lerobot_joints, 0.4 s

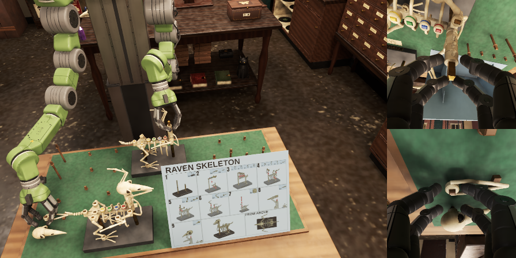R joints 14 13 35 43 162 83 51, 656 -320 38, 38 0 -93, 0 100 0, 26, tips 19 -21 147, 18 21 146, -18 22 146, -18 -21 147. L joints -10 -35 58 111 116 137 57, 441 185 230, 45 12 -88, -26 97 0, 22, tips 18 19 145, 18 -19 146, -18 -10 145, -18 8 146. Torso joints 843. Base. Camera 1260 201 979, -73 6 -69, 13 99 -4
{"right_j1.pos": 14.4, "right_j2.pos": 13.3, "right_j3.pos": 34.9, "right_j4.pos": 43.2, "right_j5.pos": 162.1, "right_j6.pos": 82.9, "right_j7.pos": 50.6, "right_grip.pos": 21, "right_thumb_x.pos": 18.8, "right_thumb_y.pos": -21.0, "right_thumb_z.pos": 146.7, "right_index_x.pos": 18.4, "right_index_y.pos": 21.3, "right_index_z.pos": 146.5, "right_middle_x.pos": -18.4, "right_middle_y.pos": 21.5, "right_middle_z.pos": 146.4, "right_ring_x.pos": -18.4, "right_ring_y.pos": -21.5, "right_ring_z.pos": 146.5, "left_j1.pos": -9.9, "left_j2.pos": -35.1, "left_j3.pos": 57.7, "left_j4.pos": 110.6, "left_j5.pos": 116.5, "left_j6.pos": 136.6, "left_j7.pos": 57.3, "left_grip.pos": 17, "left_thumb_x.pos": 18.4, "left_thumb_y.pos": 19.1, "left_thumb_z.pos": 145.5, "left_index_x.pos": 18.4, "left_index_y.pos": -18.9, "left_index_z.pos": 145.7, "left_middle_x.pos": -18.4, "left_middle_y.pos": -10.3, "left_middle_z.pos": 145.5, "left_ring_x.pos": -18.4, "left_ring_y.pos": 8.2, "left_ring_z.pos": 145.9, "t1.pos": 842.7, "forward.pos": 0.0, "left.pos": 0.0, "turn_left.pos": 0.0}

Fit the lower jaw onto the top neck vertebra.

{"right_j1.pos": 14.4, "right_j2.pos": 13.4, "right_j3.pos": 34.9, "right_j4.pos": 43.2, "right_j5.pos": 162.1, "right_j6.pos": 82.9, "right_j7.pos": 50.6, "right_grip.pos": 13, "right_thumb_x.pos": 18.8, "right_thumb_y.pos": -16.0, "right_thumb_z.pos": 146.7, "right_index_x.pos": 18.4, "right_index_y.pos": 16.3, "right_index_z.pos": 146.5, "right_middle_x.pos": -18.4, "right_middle_y.pos": 16.5, "right_middle_z.pos": 146.4, "right_ring_x.pos": -18.4, "right_ring_y.pos": -16.5, "right_ring_z.pos": 146.5, "left_j1.pos": -9.9, "left_j2.pos": -35.1, "left_j3.pos": 57.7, "left_j4.pos": 110.7, "left_j5.pos": 116.5, "left_j6.pos": 136.6, "left_j7.pos": 57.3, "left_grip.pos": 21, "left_thumb_x.pos": 18.4, "left_thumb_y.pos": 21.5, "left_thumb_z.pos": 146.8, "left_index_x.pos": 18.4, "left_index_y.pos": -21.0, "left_index_z.pos": 147.1, "left_middle_x.pos": -18.4, "left_middle_y.pos": -19.7, "left_middle_z.pos": 146.6, "left_ring_x.pos": -18.4, "left_ring_y.pos": 21.2, "left_ring_z.pos": 146.3, "t1.pos": 842.7, "forward.pos": 0.1, "left.pos": 0.1, "turn_left.pos": 0.0}
